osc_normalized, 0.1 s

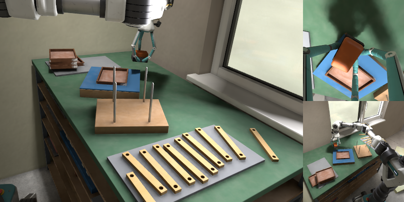R 393 -674 916, 6 8 -99, -100 -6 -7, 39, tips 0 -43 198, 11 13 196, -11 13 195. Base. Camera -809 -496 1290, 88 -18 -44, -16 -98 8

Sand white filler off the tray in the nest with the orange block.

[-0.049, -0.036, -0.052, 0.004, -0.006, 0.087, 0.73, 0.000, 0.000, 0.000, 0.000, 0.000, 0.000, 0.000, 0.000, 0.000, 0.000, 0.000, 0.000]
